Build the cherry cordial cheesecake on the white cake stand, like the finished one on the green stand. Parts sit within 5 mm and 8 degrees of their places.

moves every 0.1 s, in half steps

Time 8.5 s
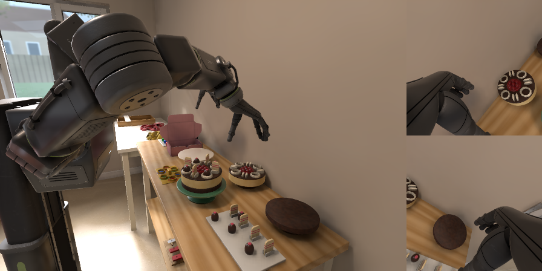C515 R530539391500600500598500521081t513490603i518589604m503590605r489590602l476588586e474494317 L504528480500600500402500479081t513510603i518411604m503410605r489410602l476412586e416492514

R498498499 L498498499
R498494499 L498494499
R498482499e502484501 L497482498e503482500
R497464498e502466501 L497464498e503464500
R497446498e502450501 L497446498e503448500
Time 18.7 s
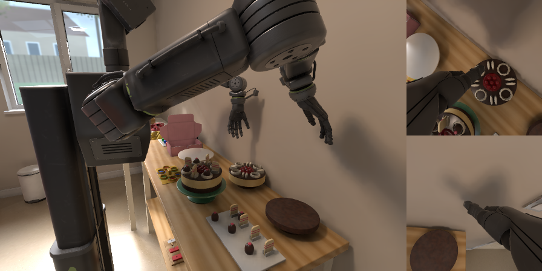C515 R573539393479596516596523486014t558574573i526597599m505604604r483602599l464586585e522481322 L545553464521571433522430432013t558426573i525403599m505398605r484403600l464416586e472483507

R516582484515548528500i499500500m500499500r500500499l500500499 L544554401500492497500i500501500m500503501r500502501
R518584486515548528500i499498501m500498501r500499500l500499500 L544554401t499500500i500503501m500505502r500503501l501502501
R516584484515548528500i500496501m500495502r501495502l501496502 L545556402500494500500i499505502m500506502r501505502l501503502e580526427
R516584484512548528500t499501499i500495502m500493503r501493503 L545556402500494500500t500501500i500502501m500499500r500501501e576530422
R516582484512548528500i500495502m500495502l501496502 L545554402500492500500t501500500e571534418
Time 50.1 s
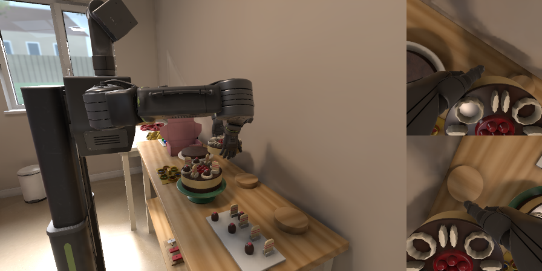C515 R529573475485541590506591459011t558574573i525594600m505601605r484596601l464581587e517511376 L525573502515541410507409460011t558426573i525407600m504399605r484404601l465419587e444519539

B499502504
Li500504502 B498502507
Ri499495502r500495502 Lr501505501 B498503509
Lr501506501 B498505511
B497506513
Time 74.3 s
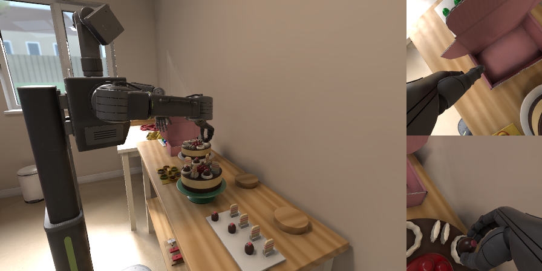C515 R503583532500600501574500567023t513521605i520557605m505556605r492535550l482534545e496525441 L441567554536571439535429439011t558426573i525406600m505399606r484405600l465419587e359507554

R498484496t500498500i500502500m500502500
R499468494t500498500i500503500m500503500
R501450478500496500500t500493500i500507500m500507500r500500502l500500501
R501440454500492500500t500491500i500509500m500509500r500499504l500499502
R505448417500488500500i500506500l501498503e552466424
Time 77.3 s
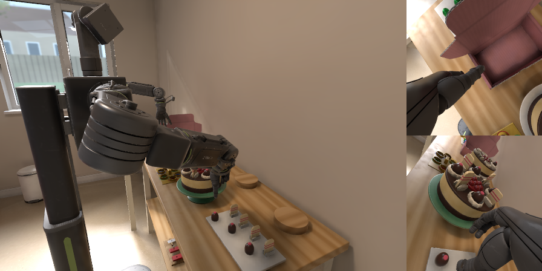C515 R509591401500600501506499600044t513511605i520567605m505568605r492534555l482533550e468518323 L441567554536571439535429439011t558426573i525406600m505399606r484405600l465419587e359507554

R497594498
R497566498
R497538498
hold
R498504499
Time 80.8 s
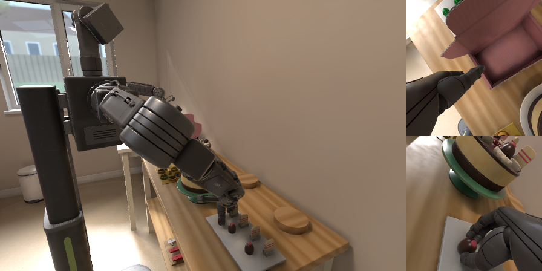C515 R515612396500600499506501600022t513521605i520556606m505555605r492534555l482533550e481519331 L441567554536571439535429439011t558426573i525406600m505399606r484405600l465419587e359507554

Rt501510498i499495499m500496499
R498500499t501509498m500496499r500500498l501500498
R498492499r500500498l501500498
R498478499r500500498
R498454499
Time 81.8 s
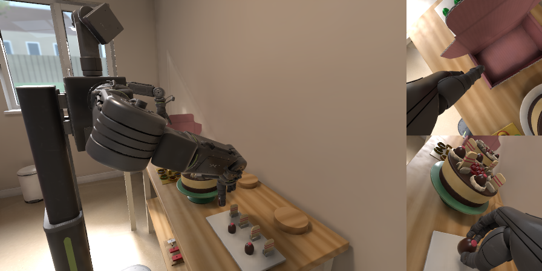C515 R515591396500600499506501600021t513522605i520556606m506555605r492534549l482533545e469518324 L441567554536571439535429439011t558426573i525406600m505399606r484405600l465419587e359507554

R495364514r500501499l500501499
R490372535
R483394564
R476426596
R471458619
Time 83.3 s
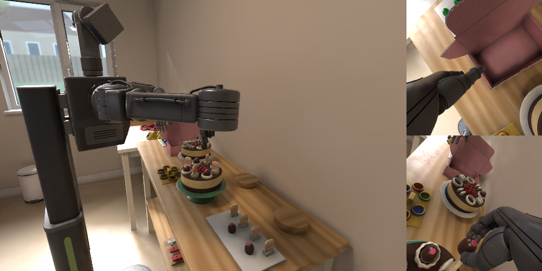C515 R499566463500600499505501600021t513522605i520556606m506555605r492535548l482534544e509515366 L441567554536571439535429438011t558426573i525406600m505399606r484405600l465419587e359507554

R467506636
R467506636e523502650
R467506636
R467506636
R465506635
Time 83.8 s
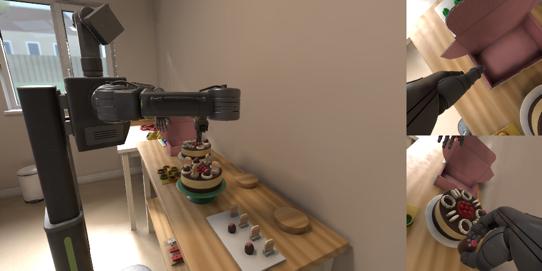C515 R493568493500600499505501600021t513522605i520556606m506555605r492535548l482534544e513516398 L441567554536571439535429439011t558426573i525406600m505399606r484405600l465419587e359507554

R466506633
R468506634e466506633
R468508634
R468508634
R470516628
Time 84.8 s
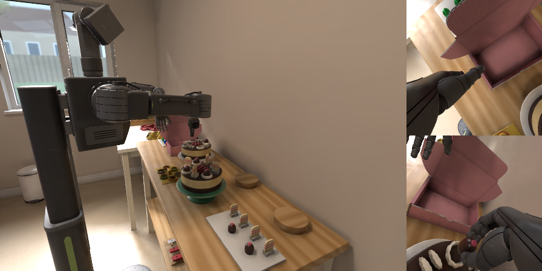C515 R481577540500600499505501600021t513522605i520556606m506555605r492535548l482534544e495523443 L441567554536571439535429439011t558426573i525406600m505399606r484405600l465419587e359507554

Rt502508498m499495498r499501500
hold
hold
hold
hold
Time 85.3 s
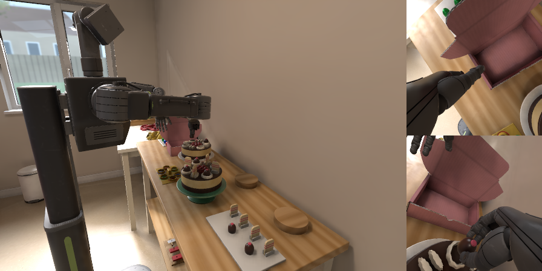C515 R481578540500600500505500600021t514522605i520556606m505554605r491535548l482534544e494524443 L441567554536571439535429439011t558426573i525406600m505399606r484405600l465419587e359507554

R499498494
R500498493t500508499m500497499
R500498493
hold
hold
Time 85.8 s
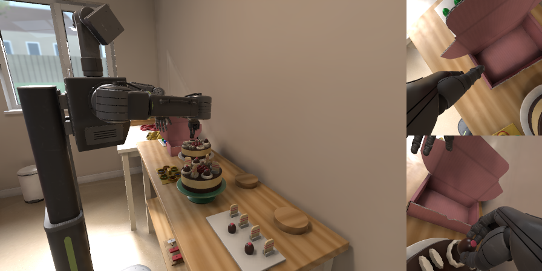C515 R482578540500600500505500600021t513522605i520556606m505554605r491535548l482534544e495524443 L441567554536571439535429439011t558426573i525406600m505399606r484405600l465419587e359507554

hold
R502506497
R504514498e495502504
R504518498
R501520498t499509498
R500518497
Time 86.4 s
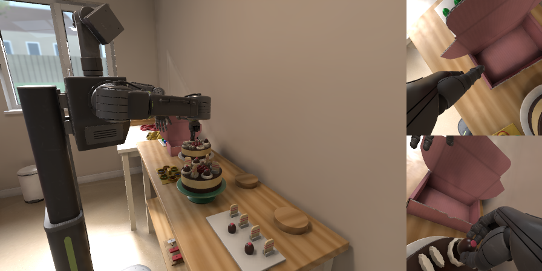C515 R482580540500600500505500600021t513522605i520556606m505554605r491535548l482534544e494525443 L441567554536571439535429439011t558426573i525406600m505399606r484405600l465419587e359507554

R500516497
R501510496
hold
hold
R500498497
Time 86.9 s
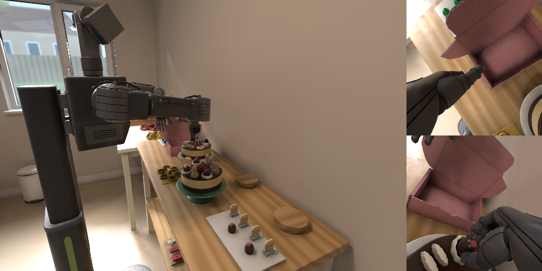C515 R482583540500600500505500600021t512522605i520555606m505555605r491535548l482534544e494526443 L441567554536571439535429439011t558426573i525406600m505399606r484405600l465419587e359507554

hold
hold
Rt502508498i500495498
Rt501504499i500497499m500498499
R500498497500502500500t499500500i500501500m500499500
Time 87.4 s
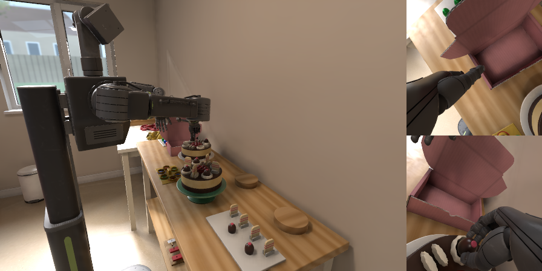C515 R482583540500600500505500600021t512522605i520555605m505555605r491535548l482534544e494526443 L441567554536571439535429439011t558426573i525406600m505399606r484405600l465419587e359507554

Rt500499500m500501500
Rt500499500i500502500m500502500
R498490496t500498500i500503500m500503500
R498476496t500498500i500503500m500503500
R500452497t500493500i500508500m500508500r500499502l500500501
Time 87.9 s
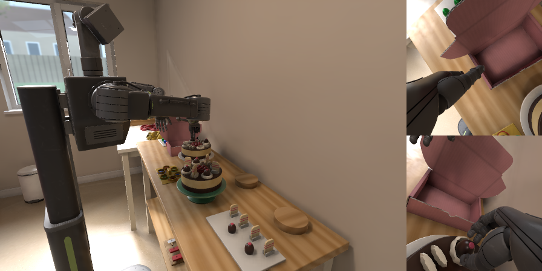C515 R482582540500600500506500600027t512519605i520559605m505558605r491535548l482534544e494526443 L441567554536571439535429439011t558426573i525406600m505399606r484405600l465419587e359507554

R500426497t500491499i500509500m500510500r500498503l500500503
R500402497t501493499r500498503l500499502
R498382496r500498503l500500501e504438501 Le504498501
R498370496t500499500r500500502l501499503e500432503 Le504496501
R498364496r500500502e497430505
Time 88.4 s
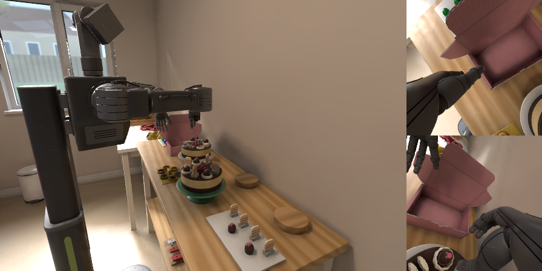C515 R482562540500600500506500600045t513510604i520567605m505568605r491533553l482533547e496515443 L441567554536571439535429439011t558426573i525406600m505399606r484405600l465419587e359506554

R500362497e491430506
R500362497m501500500r500500501l500500502
R502364487499498502500r500501501
R505370469
R512398442500494500500
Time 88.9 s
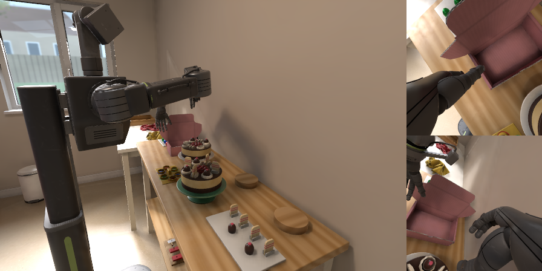C515 R483533539500600500505500600045t512510604i520568605m506568605r492534555l482533550e495501442 L441567554536571439535429439011t558426573i525406600m505399606r484405600l465419587e359506554

R521444409500490500500e546476429
R528490385500488500500
R532524373500488500500
R533544371499488502500
R530554372499488502500
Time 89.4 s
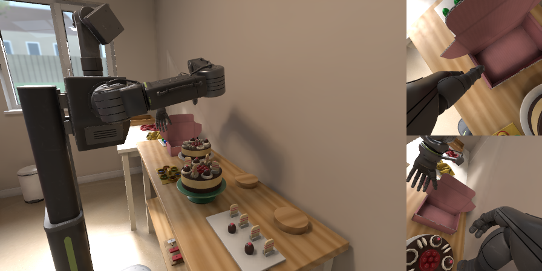C515 R489529517500600501498499600045t512510604i520568605m506568605r492534555l482533550e507500422 L441567554536571439535429439011t558426573i525406600m505399606r484405600l465419587e359506554

R529556373499488502500e541540381
R529556373499488502500e530536379
R529556373497488500500
R530556372497488500500
R529556373497488500500
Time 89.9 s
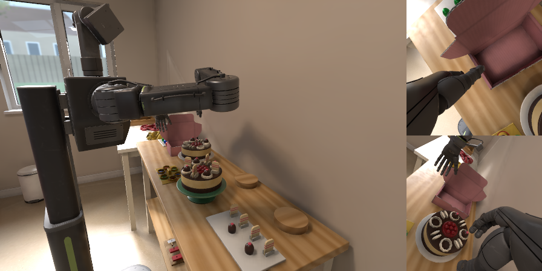C515 R495540491500600501489499599045t512510604i520568605m506568605r492534555l482533550e513509395 L441567554536571439535429439011t558426573i525406600m505399606r484405600l465419587e359506554

R529556373499486502500
R529558373499488502500
R529558373499488502500
R529556373497488500500
R529556373497488500500e455516384
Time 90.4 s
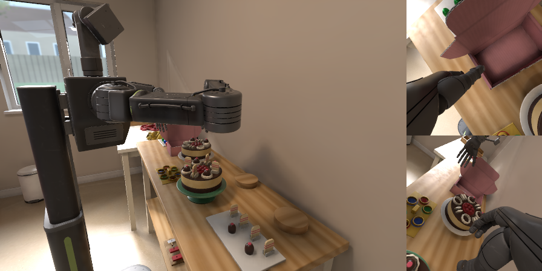C515 R502552465500600501480499598045t512510604i520568605m506568605r492534555l482533550e509517368 L441567554536571439535429439011t558426573i525406600m505399606r484405600l465419587e359506554

R529556373499488502500e447508386
R529556373499488502500
R528554375500488500500
R530554376498488499500
R530554376498488499500
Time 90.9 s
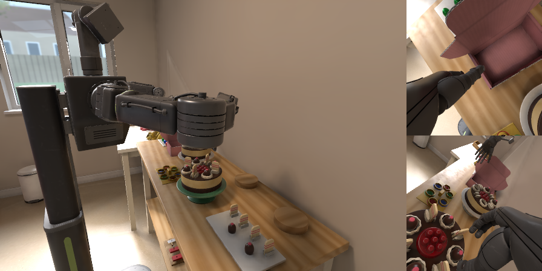C515 R508562441500600501472499596045t512510604i520568605m506568605r492534555l482533550e496518345 L441567554536571439535429439011t558426573i525406600m505399606r484405600l465419587e359506554

R530554376497488500500
R530552376497488500500
R530552376500486500500
R530552376500486500500
R529554378498488499500
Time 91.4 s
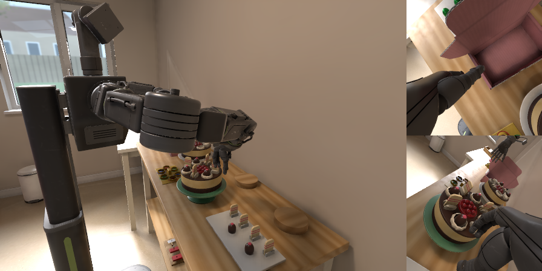C515 R515575412499600501463499593045t512510604i520568605m506568605r492534555l482533550e484515333 L441567554536571439535429439011t558426573i525406600m505399606r484405600l465419587e359506554

R526558381498488499500
R527568387498488499500
R523580403498490499500
R517590428
R508588454498496499500
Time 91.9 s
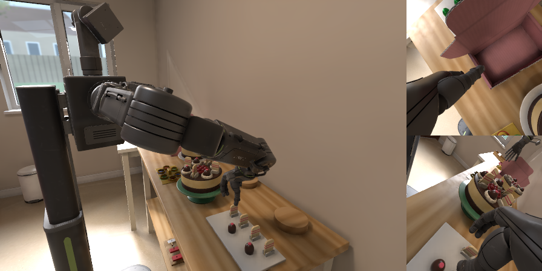C515 R521591390499600500456499590045t512510604i520568605m506568605r492534555l482533550e481514331 L441567554536571439535429439011t558426573i525406600m505399606r484405600l465419587e359506554

R504572478
R500548490
R497524498
hold
hold
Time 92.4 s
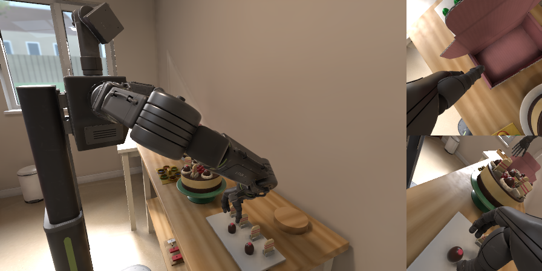C515 R522601387500600500455500589045t512510604i520568605m506568605r492534555l482533550e484517333 L441567554536571439535429439011t558426573i525406600m505399606r484405600l465419587e359506554

hold
hold
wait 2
R498500503
hold
hold
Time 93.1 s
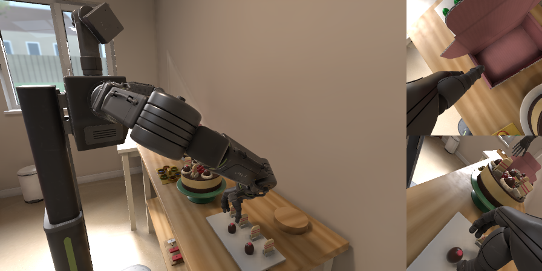C515 R521601387500600500455500589045t512510604i520568605m506568605r492534555l482533550e484517333 L441567554536571439535429439011t558426573i525406600m505399606r484405600l465419587e359506554

hold
hold
R500512500t500505500i500495500m500495500
R502526501
R503542500500498500500t500505500i500495500m500495500
R503548500t500504500i500494500m500495500
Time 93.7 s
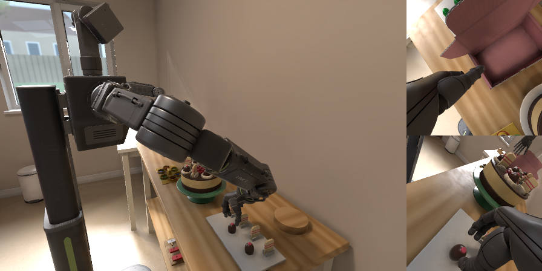C515 R522606387500600500455500589034t512515605i520562606m506562605r492534555l482533550e485519334 L441567554536571439535429439011t558426573i525406600m505399606r484405600l465419587e359506554

R501546498t500504500i500494500m500495500
R500538500t500504500i500494500m500495500
R498524499t500504500i500494500m500495500
Rt500504500i500494500m500495500
Rt500502500m500495500
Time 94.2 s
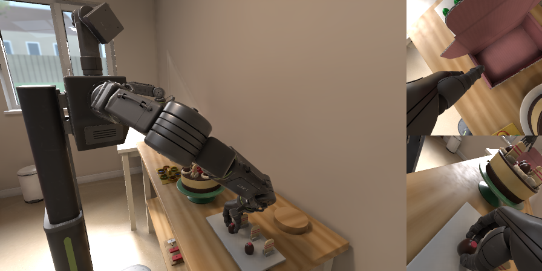C515 R522612387500600500454500589022t512520605i520554606m506555605r492534555l482533550e488522337 L441567554536571439535429439011t558426573i525406600m505399606r484405600l465419587e359506554

Rt501500500i500499500
Rt501506499i499496499m500498499l500500499
Rt501510498i499495498m499498498r500500498l500500498
Rt500508499i499496499m499499499l501500498
Rt500507499r500500498l501500498
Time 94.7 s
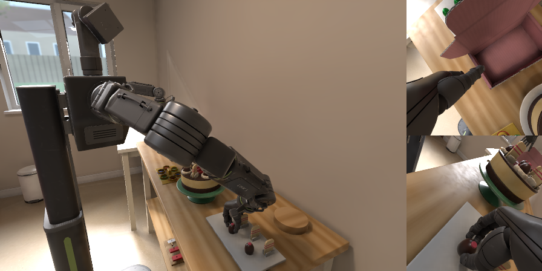C515 R522612387500600500454500589021t512520605i520554606m505554605r492534553l482533548e488522337 L441567554536571439535429439011t558426573i525406600m505399606r484405600l465419587e359506554

R499492502r500500498l501500498
R499476502r500500498l500500498
R497452500r500501498
R498428499l500501499
R496404502r500501499l500501499
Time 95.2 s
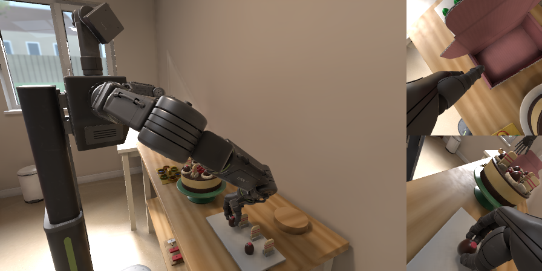C515 R522606388500600500454500589021t512520605i520554606m505554605r492534551l482533546e486519335 L442567554536571439535429439011t558426573i525406600m505399606r484405600l465419587e359506554

R493384513t501507498i499495498m500498499r500501499l500501499
R484380536t501508498m500497499r500501498e472478477
R475390563t501510498i499494498m500496499l500500499e482488487
R467406587e500498500
R459422606502500501500l500500499
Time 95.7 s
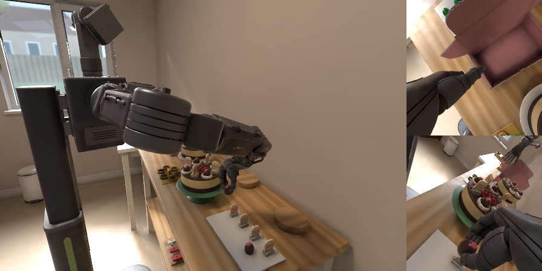C515 R519583397500600499454501589020t512521605i520553605m505553605r492535549l482534545e481514331 L441567554536571439535429439011t558426573i525406600m505399606r484405600l465419587e359507554

R454434615
R454440619
R454442619
R454444619e557512551
R453444621e562508561 Le500502500
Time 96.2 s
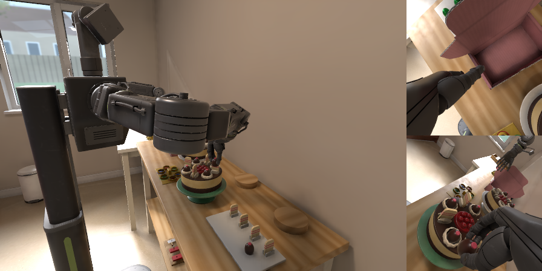C515 R510570422500600499454500589020t512521605i520553605m505553605r492535549l482534544e489517337 L441567554536571439535429438011t558426573i525406600m505399606r484405600l465419587e359506554

R453444621e564504568
R454444619
R454442619
R454442619
R452442618
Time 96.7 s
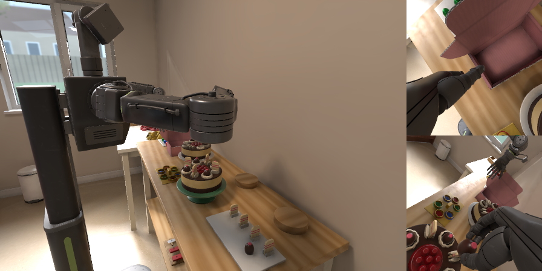C515 R499556451500600499454500589020t512521605i520553605m505553605r492535549l482534544e503518355 L441567554536571439535429438011t558426573i525406600m505399606r484405600l465419587e359507554

R452442618e552484616
R452444618e545478623
R454444619e535472626
R454444619t500509498e526470629
R454444619e514464631
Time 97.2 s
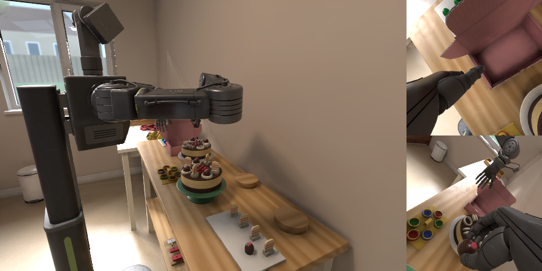C515 R490544477500600499454500589020t512521605i520553605m505553605r492535549l482534544e513513382 L441567554536571439535429439011t558426573i525406600m505399606r484405600l465419587e359507554

R454444619
R455444618
R455442618
R455446618
R454454619
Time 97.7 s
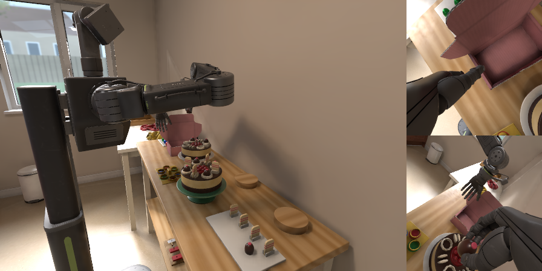C515 R481534500500600499454501589020t511521605i520553605m505553605r492535549l482534544e511505410 L441567554536571439535429439011t558426573i525406600m505399606r484405600l465419587e359507554

R458486613e461482612
R466534596
R475582569
R489616536
R496632512
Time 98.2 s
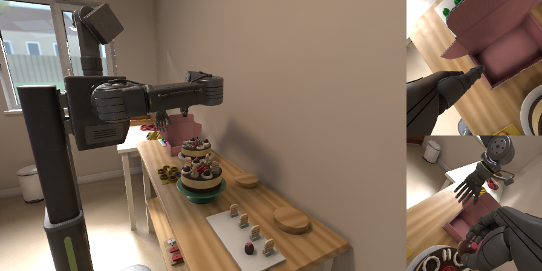C515 R474545520500600499454500589020t511521605i520553605m505554605r492535549l482534544e505508428 L441567554536571439535429439011t558426573i525406600m505399606r484405600l465419587e359507554

R503640500e503570500
R501636496
R501630496501500498500
R500610497
R500584497
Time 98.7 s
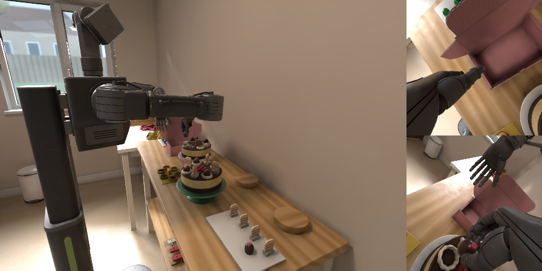C515 R474572520500600500454500589020t511521605i520553605m505554605r492535549l482534544e505522428 L441567554536571439535429439011t558426573i525406600m505399606r484405600l465419587e359507554

R500554497
R499526494
hold
hold
R500500497
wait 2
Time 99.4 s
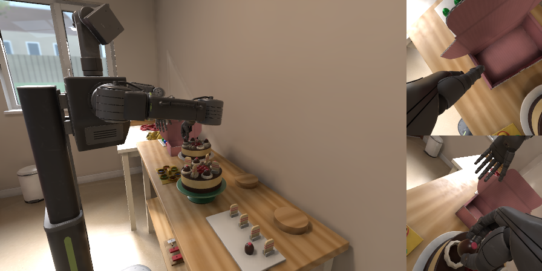C515 R474577520500600500454500589020t511521605i520553605m505553605r492535549l482534544e504526428 L441567554536571439535429439011t558426573i525406600m505399606r484405600l465419587e359507554

R500508497
R498516496
R498522496
R498522496500502500500
R500520497
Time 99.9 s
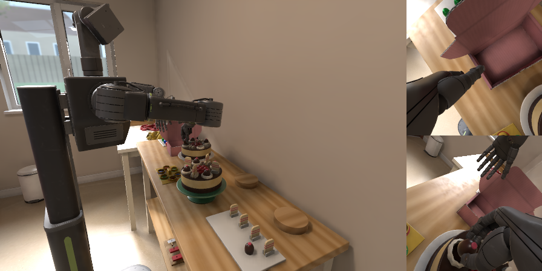C515 R474580520500600500454500589020t511521605i520553605m505554605r492535549l482534544e504528428 L441567554536571439535429439011t558426573i525406600m505399606r484405600l465419587e359507554

R500518497e497504505
hold
hold
hold
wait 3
R501500496
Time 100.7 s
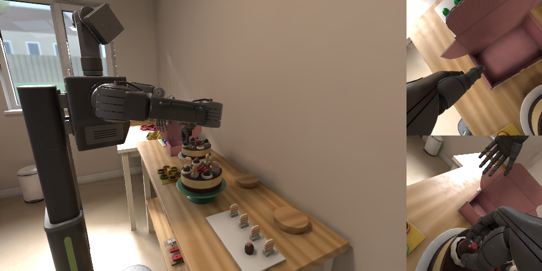C515 R474583520500600500455500589020t511521605i520553605m505553605r492535549l482534544e504528428 L441567554536571439535429439011t558426573i525406600m505399606r484405600l465419587e359507554

R500498493
hold
hold
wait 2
R500500497502498501500t501505499i500497499m500498499
R498500499t501500500i500499500m500499500
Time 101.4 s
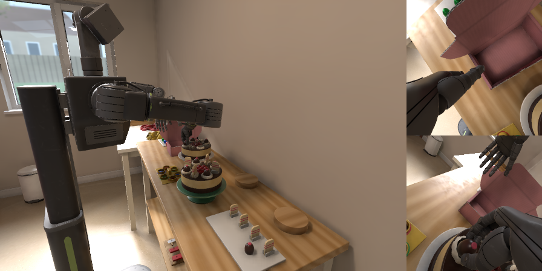C515 R474583520500600500455500589021t511520605i520553605m505554605r492535549l482534544e504528428 L441567554536571439535429439011t558426573i525406600m505399606r484405600l465419587e359507554

Rt500499500i500501500m500501500
R498496499t500499500i500502500m500502500
R500484497t500498500i500503500m500503500
R500464497t500497500i500503500m500503500
R500438497t500493500i500510500m500509500r500499502l500499502
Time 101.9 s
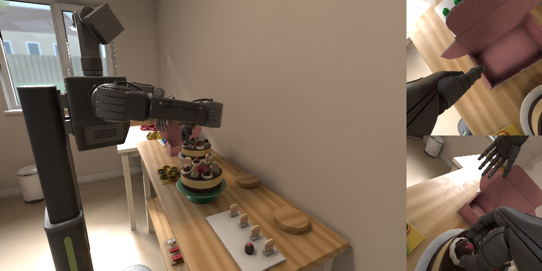C515 R474581520500600501454499589027t512517605i520556606m505557605r492535549l482534544e504528428 L441567554536571439535429439011t558426573i525406600m505399606r484405600l465419587e359507554

R500414493t501492500i500511500m500511500r500499504l501498503
R504396481t501495500l501499504
R514392460500502500500r500500503e521442468
R524416429501504498500l500500502e531452433
R536448398501506496500r500500502e535466407
